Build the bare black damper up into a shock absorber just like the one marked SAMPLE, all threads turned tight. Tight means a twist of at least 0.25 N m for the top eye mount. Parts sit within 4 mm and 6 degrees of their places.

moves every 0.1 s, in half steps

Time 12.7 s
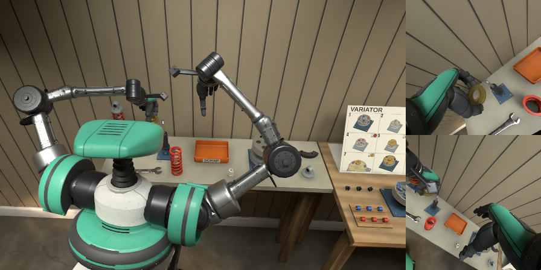C541 R501645460500600500499500600096t515488623i521606624m504606625r487607622l472604602e556649396 L449685491500600499483499401050t515487624i524422625m506423625r489458556l478458551e359641453

L542474538502536499500e516510519
L533486531502536499500
L526498525501534498500
L518514517501522498500
L513526512
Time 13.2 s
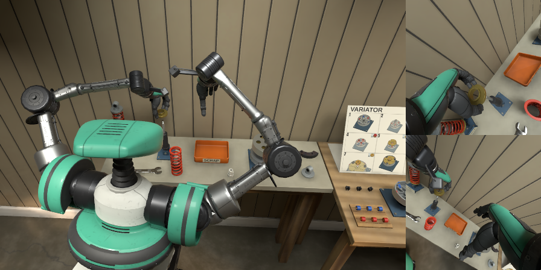C541 R501645460500600500499500600096t515488623i521606624m504606625r487607622l472604602e556649396 L457685498500600499457499409050t515487624i524422625m506423625r489458556l478458551e362644457

L507518506t499486499i500504500r500499500
L502506501
hold
hold
hold
hold
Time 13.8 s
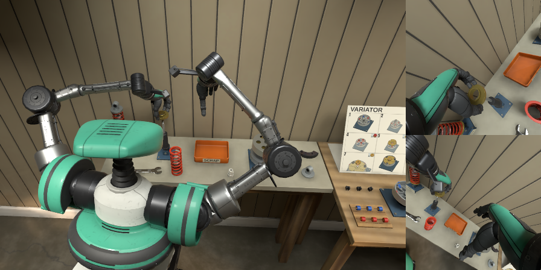C541 R501645460500600500499500600096t515488623i521606624m504606625r487607622l472604602e556649396 L458687499500600500458500409050t515487625i524422626m506422625r490457556l478458551e363644458

L501512496
L502526492501500502500
L502540492
L502550494
L501554498e499520512
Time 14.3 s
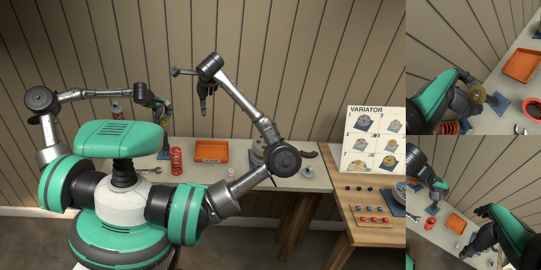C541 R501645460500600500499500600096t515488623i521606624m504606625r487607622l472604602e556649396 L458695498499600500458500409050t515487625i524422626m506422625r490457556l478458551e363646459

L500552500
L500548500
L501540498
L501534498
L501528498
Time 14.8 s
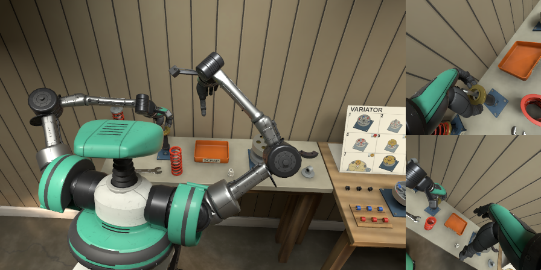C541 R501644460500600500499500600096t515488623i521606624m504606625r487607622l472604602e556649396 L458708498499600500458500409050t515487625i524422626m506422625r490457556l478458551e363650461

L501522498
L498518499
hold
hold
hold
hold
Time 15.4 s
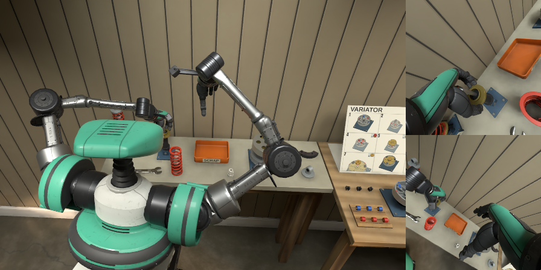C541 R501645460500600500499500600096t515488623i521606624m504606625r487607622l472604602e556649396 L458712498499600500458500409050t514487625i524422626m506422625r490457556l478458551e363651462

Lt501486498
hold
L500496500
hold
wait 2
Lt501486498m500494501
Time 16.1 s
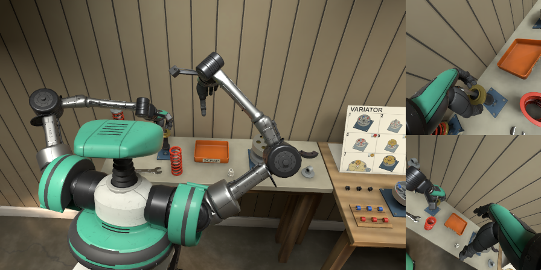C541 R501645460500600500499500600096t515488623i521606624m504606625r487607622l472604602e556649396 L458711498499600500458500409050t515487625i524422626m506422625r490457556l478458551e363650462

Lm501494501
Lm501494501
Lt501488499i499506499m501494501
Lt502489499i499507499m500494501
Lm500494500
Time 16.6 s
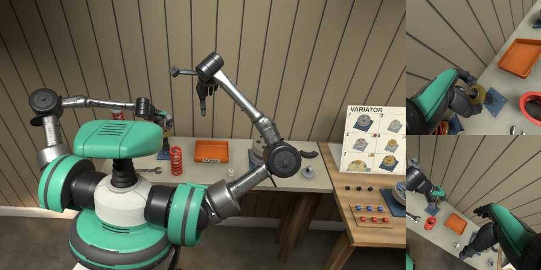C541 R501644460500600500499500600096t515488623i521606624m504606625r487607622l472604602e556649396 L458711497499600500458500409053t514485624i524420626m507413627r490457556l478458551e363650462

Lm500495500
hold
hold
hold
L499502502496500491500
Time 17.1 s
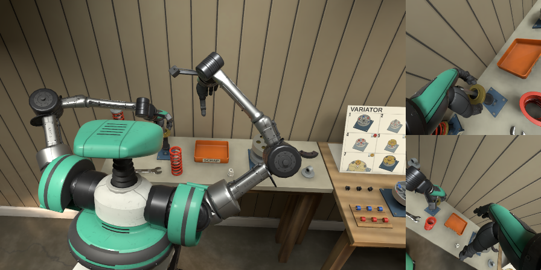C541 R501645460500600500499500600096t515488623i521606624m504606625r487607622l472604602e556649396 L458711497500600500458500409056t515485624i524420626m507408627r490457556l478458551e363650462

L497506503491500479500
L495510503488500474500
L493512502487502472500
L495516503486502474500
L495520503488500476500e464542497
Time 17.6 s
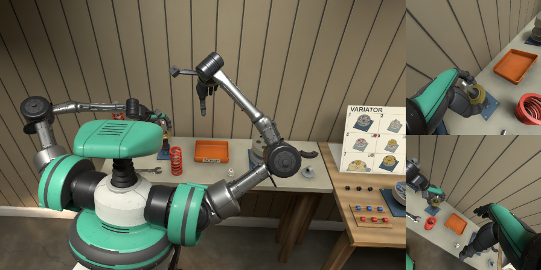C541 R501645460500600500499500600096t515488623i521606624m504606625r487607622l472604602e556649396 L458715498523597488457499410056t515485624i524420625m507408627r490457556l478458551e353658460

L498528501491498479500
L498536501492500482500
L498542501495500488500e492516500
L500546500e505502503
L500540500e507498504
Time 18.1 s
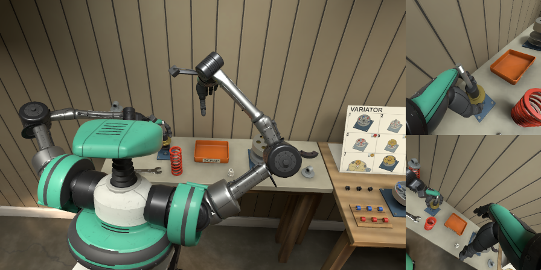C541 R501644459500600500499500600096t515488623i521606624m504606625r487607622l472604602e556649396 L457725498533593484457500410055t515484624i524420625m507408627r490457556l478458551e349664460

L500534500
L499522502
L499516502
L500508500
hold
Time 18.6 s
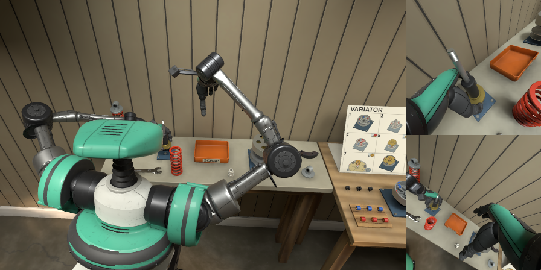C541 R501644460500600500499500600096t515488623i521606624m504606625r487607622l472604602e556649396 L457730498533593484457500410055t515484624i524420625m507408627r490457556l478458551e350665461

L499500502
hold
L500500500t501492499i499505499m500497499
Lt500497500i500502500m500499500
L499498502t500501500i500499500
Lt500501500i500499500
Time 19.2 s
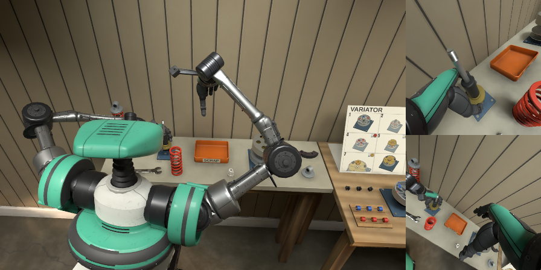C541 R501645460500600500499500600096t515488623i521606624m504606625r487607622l472604602e556649396 L457730498533593484457500409057t515485624i524419625m507407627r490457556l478458551e350665461

L500498500t500502500i500498500m500499500
Lt500502500i500497500m500497500
Lt500506500i500494500m500495500r500501501l500501501
Lt500508500i500493500m500496499r500500503l501503503
Lm499498499r500501504l500501504
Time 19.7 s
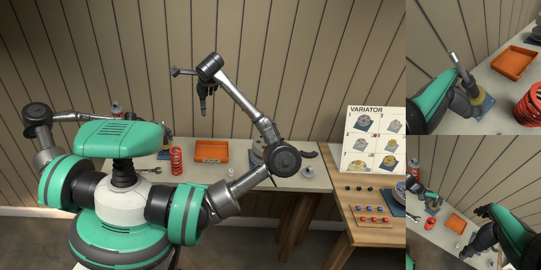C541 R501645460500600500499500600096t515488623i521606624m504606625r487607622l472604602e556649396 L457730498533593484458500409071t515493625i524412625m507402627r490458558l478460552e350665461

Rr500499500 Lm499501499r501503505l501502504
Ri501500500m501500500r500480501l501492504 Lm499502499r500502506l501501505
Ri502500500m502500500r501448487l503463506 Lm500503499l501501504
Rr502437457l507439486 Lm500504499r500499503l500500503
Ri502500500r502457447l507445457 Lm500504500r500500502
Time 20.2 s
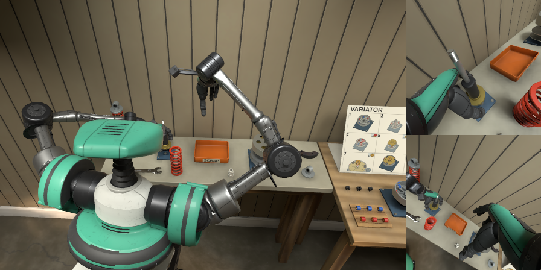C541 R501645460500600500499500600096t515488623i523605624m506606625r489546596l475553601e556649396 L457730498533593484458500409072t515495625i524411625m506406625r490459565l479461558e350665461

Rr502484459l505472453 Lm500505500l500500501
Rr501498486
Rr500500498l500501493
R502504501t500502501i500494501m500497500r500500497l500501497 L498496501
R510526501t500508501i500489501m500492500 L482480508
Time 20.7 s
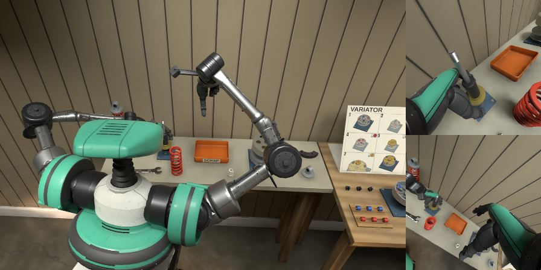C541 R501646460500600500499500600096t515489623i524602625m506605625r490540568l479539561e556649396 L457729498533593484457500409070t515495625i524411625m506410625r490460566l478461559e350665461

R522552504t500511501i500486501m500488500l500500498 L464462511
R531574506500502500500t500512501i500490500m500488500 L444448500503502505500
R536588505t500505500i500496500m500495500 L429442486506504508500
R538596506500504500500t500505500i500498500m500495500 L421444469507506512500
R540598506t500504500m500498500 L418450458507508514500
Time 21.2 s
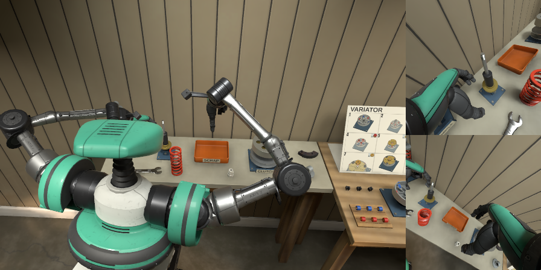C541 R510668462500600500502500600074t515502624i524590626m506592625r490540566l479539560e564662389 L439715495527595488455501411070t515495625i524411625m506410625r490460566l478461559e336665450

R542600507500504500500t500515500i499493500m500493499r500501498l500500498 L416454451506508516500
R541600509t500502500i500499500m500499500r500501500l501500500 L416454451508508517500
R539600508500504500500i500501500m501499500l500500501 L417452452508508517500
R540600506r500500501l500500501 L417452452506508516500
R540598506500504500500 L417454452506508516500
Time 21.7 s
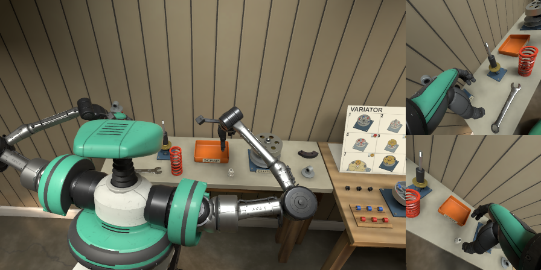C541 R522696465500600500505500600069t515505624i524589626m507589625r490540566l479539560e568676377 L416703482514599494449502414070t515495625i524411625m506410625r490460566l478461559e322676431

R539596508 L419456452507506514500
R537592508501502498500 L425462456505506514500
R533586507501502498500 L431468462503506513500
R530574506500504500500 L443480467505506514500
R524564504 L455492474505504514500
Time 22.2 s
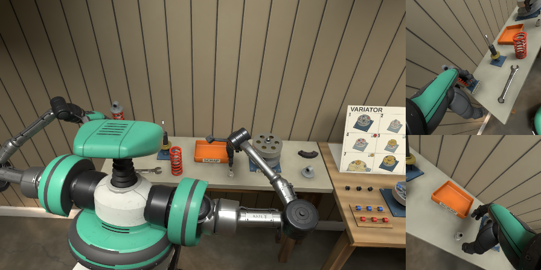C541 R531719467500600499508501600069t515505624i524589626m507589625r490540566l479539560e569683368 L398695472503600500444501417070t515495625i524411625m506410625r490460566l478461559e317691420

R515552504 L473498485502502509500
R510538503502502501500
R506522502
hold
hold
hold
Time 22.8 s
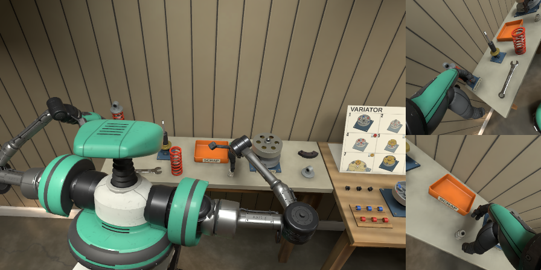C541 R533726467500600500509500600069t515505624i524589626m507589625r490540566l479539560e568684366 L395695471500600500443500418070t515495625i524411625m506410625r490460566l478461559e317693418

hold
R496510493t500503500i500498500m500497500
R491520485t500509500i500493500m500492500
R493528488t500512500i500489500m500488500
R496532493i500490500m500494500
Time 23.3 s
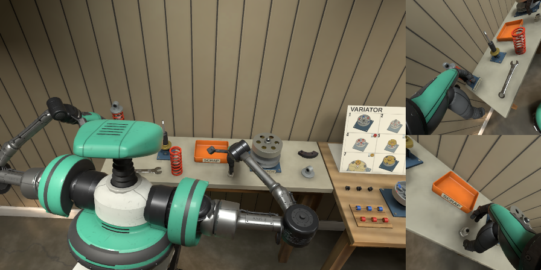C541 R532731465500600500509500600051t515514624i524581626m507580625r490540566l479539560e568685364 L395695471500600500443500418070t515495625i524411625m506410625r490460566l478461559e317693419

R499534498t500508500i500497500m500496500r500500499l500500499
R500532500t500499500i500498500m500498500r499500500l501500500
R500528500t500501500i500497500r499500500
R501520498t501513498i499490499m499492499r500500498l500500499
R500510500t500501500i500499500m500499500r501500500l500500501
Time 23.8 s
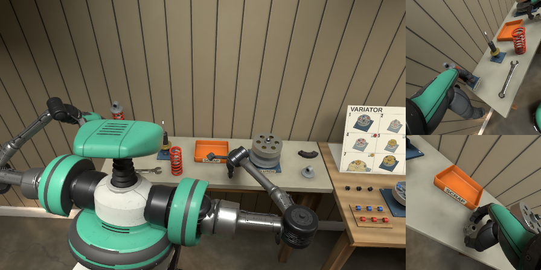C541 R532738465500600500509500600035t516523624i523572625m506574625r490540565l479539559e568685364 L395695471500600500443500418070t515495625i524411625m506410625r490460566l478461559e317693419

Rl500500501
Rr500500501l500500501
hold
Rt500503500i500496500m500497500
Rt500509500i500490500m500491500
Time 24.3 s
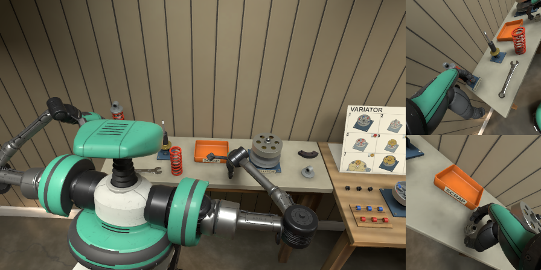C541 R532738465500600500509500600040t515519624i524574626m507575625r490540566l478539560e568685364 L395695471500600500443500418070t515495625i524411625m506410625r490460566l478461559e317693419

Rt500513500i500487500m500488500
Rt500512500i500487500m500488500
Rt500510500i500493500m500490500
Rt500503500i500495500m500495500
Rt500503499i500498499m500498499l501500499
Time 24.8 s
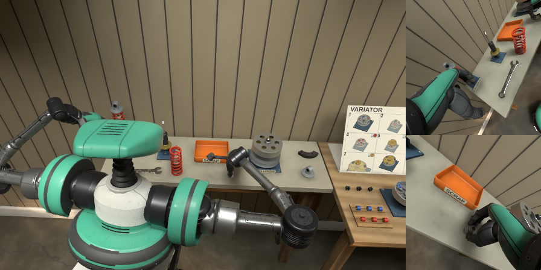C541 R532738465500600500509500600017t515530625i524561626m507563626r490540566l478539560e568685364 L395695471500600500443500418070t515495625i524411625m506410625r490460566l478461559e317693419

Rt501511496i499494498m499496497r500500498l501500498
Rt501518494i499492497m499493496r500500497l501500497
Rt501518493m499492496
R498496499t501515495i499492497m500491496r500500497l501500497
R496480501500498500500t501511497i499494498m500492497r500500497
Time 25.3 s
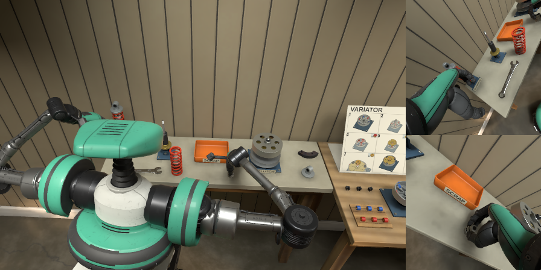C541 R532738465500600500509500600014t515532624i524559625m506563625r490540562l479539556e568685364 L395695471500600500443500418070t515495625i524411625m506410625r490460566l478461559e317693419

R491460504500492500500l501500498
R477444510500488500500r500500497l500500498
R460432519500486500500t501513496l500500498
R443430527498486499500
R432432532498488499500r500501498l500501498
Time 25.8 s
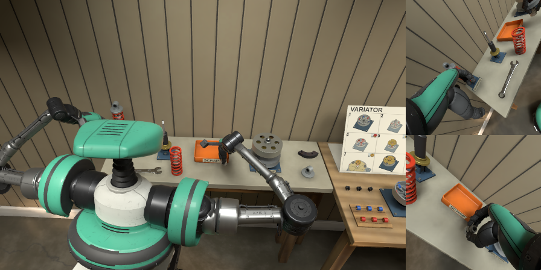C541 R523723469500600500498500600014t515531624i524559625m506563625r490540559l479539554e569683372 L395695471500600500443500418070t515495625i524411625m506410625r490460566l478461559e317693419

R423436536500486500500e497474584
R420438537500486500500
R420440537500486500500r499501499l500501499
R420440537502486501500
R421440535502484501500
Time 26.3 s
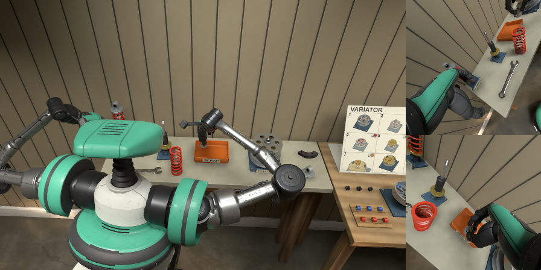C541 R502706479500600500485500599014t515531624i524559625m506563625r490541557l478541552e565676396 L395695471500600500443500418070t515495625i524411625m506410625r490460566l478461559e317693419

R421442535500484500500r500501499l500501499
R420440537500486500500e457464578
R420440537500486500500e450458572
R418440537502486501500
R421442535501486502500t501514496r500501500
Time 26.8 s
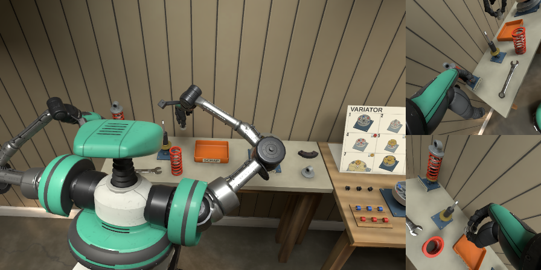C541 R477688490501600499470501595014t515531624i524559625m506563625r490542556l478542551e553666417 L395695471500600500443500418070t515495625i524411625m506410625r490460566l478461559e317693419

R425448534501486502500t501515495i498493498m500491497
R430454531502488501500t501517495
R437468529502488501500t502518494i498492497m499490496
R446484525502488501500
R462506517502492501500
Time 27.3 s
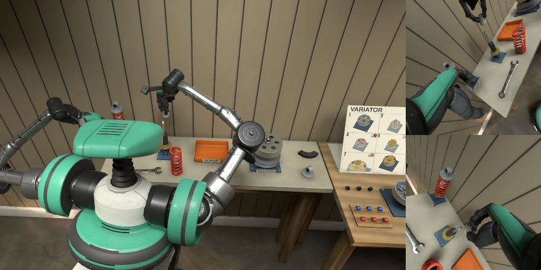C541 R460680497500600500459501591014t515532624i524559625m506562625r490543556l478542551e538660430 L395695471500600500443500418070t515495625i524411625m506410625r490460566l478461559e317693419

R480522507t501515495i499494498m500491496
R493520502t501513496i499495499m500492497
Rt501512497
hold
Rm500492497
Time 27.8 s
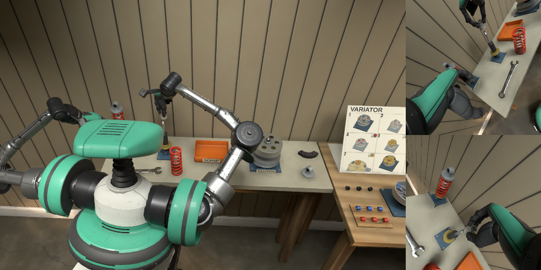C541 R458683498500600500459500591014t515531624i524559626m506562625r490543556l478542551e536662431 L395695471500600500443500418070t515495625i524411625m506410625r490460566l478461559e317693419

hold
R499502498499500502500
R497506497
R495508497501500502500
R495508497501500502500
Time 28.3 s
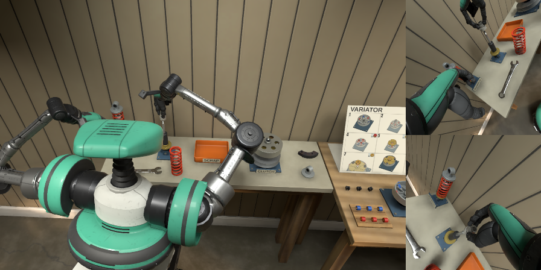C541 R457685498499600501459499591014t515531624i524559626m506562625r490543556l478542551e537662431 L395695471500600500443500418070t515495625i524411625m506410625r490460566l478461559e317693419

R497508497501500502500
R498508499
R500508500
R500510500
R500510500
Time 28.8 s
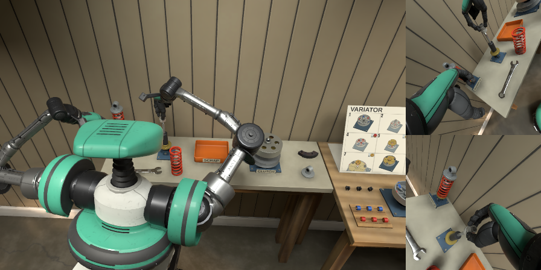C541 R457687498498600501459498591014t515531624i524559626m506562625r490543556l478542551e538664431 L395695471500600500443500418070t515495625i524411625m506410625r490460566l478461559e317693419

R501508498
R501504498
hold
hold
R498512499
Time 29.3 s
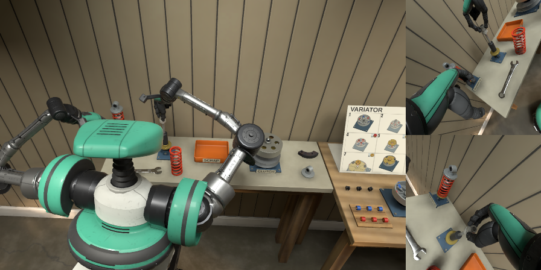C541 R457688498498600501459498591014t515531624i524559626m506562625r490543556l478542551e538664431 L395695471500600500443500418070t515495625i524411625m506410625r490460566l478461559e317693419

R499528498
R501538498e509510496
R501540498
R499540498t501515495i499494497m500491496
R499538498t501516495i498493498m500490496
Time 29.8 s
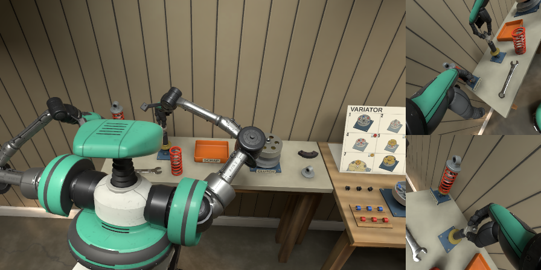C541 R457698498498600501459498591014t515531624i524559625m506563625r490543556l478542551e540667431 L395695471500600500443500418070t515495625i524411625m506410625r490460566l478461559e317693418

R499532498t502518494i498492497m500489495
R499528498
R499520498499500502500
R501516498
hold
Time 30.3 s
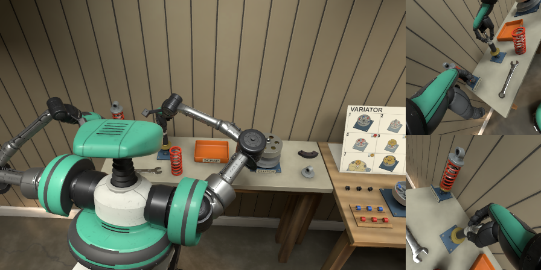C541 R457705498497600501459498591013t515532624i523558625m507563625r490543556l478542551e541671431 L395695471500600500443500418070t515495625i524411625m506410625r490460566l478461559e317693418

hold
Rt502513496i499495498m499492497
R501500498t500504499i500498499m500497499
Rt500499500i500501500m500501500
Rt500498500i500501500
Rt500498500i500502500m500501500
Rt500498500i500502500m500502500
Rt500495500i500507500m500505500r500499501l500499501
Rt500490500i500513500m500512499r500497503
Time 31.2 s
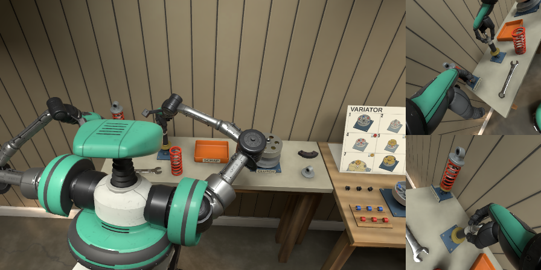C541 R457705498497600501459498591021t514528624i524562625m507567626r490543556l478542551e541671431 L395695471500600500443500418070t515495625i524411625m506410625r490460566l478461559e317693418

Rt500485500i500517500m500515499r500498506l501498505
Rt500482500i500519500m500517500l501499504
Rt501484500i500517500m500514500r500500503l501498504
Rr500500502l501498503
Ri500505500r500500502l501499503
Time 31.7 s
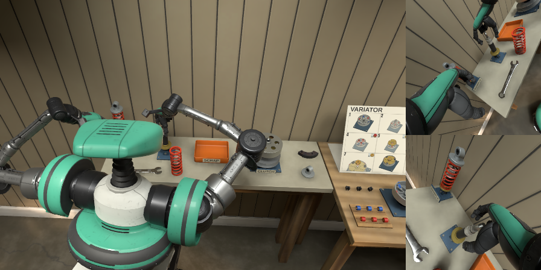C541 R457705498497600501459498591067t515506624i524588625m507589625r490540562l479538556e541671431 L395695471500600500443500418070t515495625i524411625m506410625r490460566l478461559e317693418

Rt500498500r500500502
R501484498r500500502
R501458498r500500502l500501501
R504432493501500498500
R509414480
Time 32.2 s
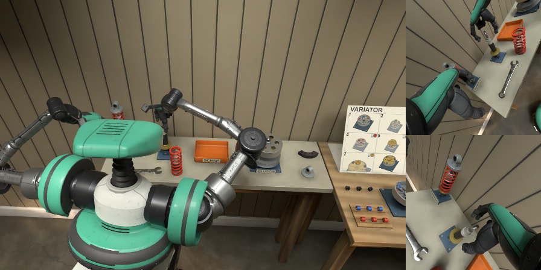C541 R457697497498600501459498591070t515504624i524589625m507590625r490540565l479539559e540667431 L395695471500600500443500418070t515495625i524411625m506410625r490460566l478461559e317693418

R521416460499498498500l500500501
R535434437
R545466421499500498500
R550500412499500498500e552500441
R544532418
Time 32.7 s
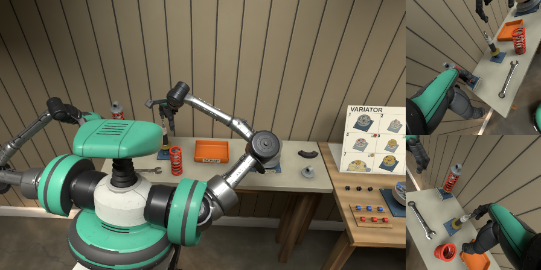C541 R467683480499600501458499591070t515504624i524589625m507590625r490540566l479539560e550663420 L395695471500600500443500418070t515495625i524411625m506410625r490460566l478461559e317693418

R533558438
R518570461
R509572480
R505562489
R502548494
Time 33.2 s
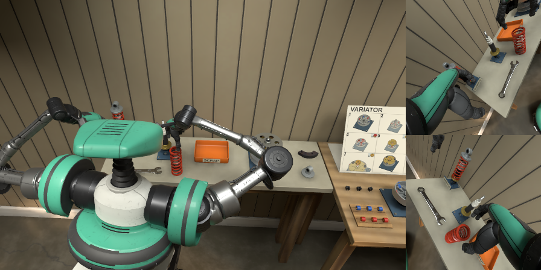C541 R472700470500600501458499591070t515504624i524589625m507590625r490540566l479539560e558671411 L395695471500600500443500418070t515495625i524411625m506410625r490460566l478461559e317693418

R501532498
hold
hold
hold
R499514504499500498500
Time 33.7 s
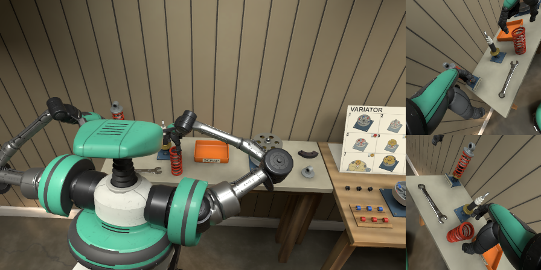C541 R472704470500600500458500591070t515504624i524589625m507590625r490540566l479539560e558673411 L395695471500600500443500418070t515495625i524411625m506410625r490460566l478461559e317693419

R498528508
R498534506
R499534502e505510497
R501530498e505508495
R501522498e503506497
